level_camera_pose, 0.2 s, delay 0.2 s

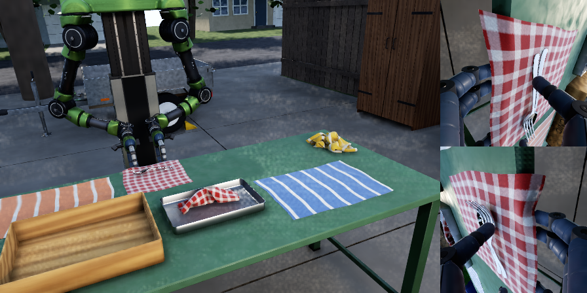R -428 658 1382, 27 71 -65, -27 71 66, 46, tips 0 -32 146, 12 31 147, -12 30 147. L -301 657 1435, 27 71 -65, 27 -71 -65, 46, tips 0 32 146, 12 -31 147, -12 -31 147. Base. Camera 673, -2 39 92, 100 5 0
R393665595527571435473571566046t500500500i500500500m500500500 L425664609527571435527429435046t500500500i500500500m500500500 B500500500

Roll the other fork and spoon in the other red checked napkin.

R393664596527571435473571565046m500499500 L424663609527571435527429435046i500501500m500501500
